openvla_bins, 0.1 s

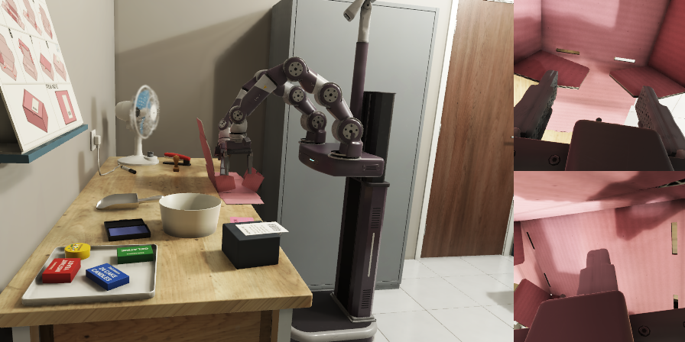R -147 8 1763, -5 94 -33, -21 32 93, 0. L -74 1 1598, 0 98 22, 97 -5 23, 82. Base. Camera 1281, 6 -98 -20

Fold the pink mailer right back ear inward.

120 123 146 122 130 134 1 127 128 128 128 128 129 208 128 128 128
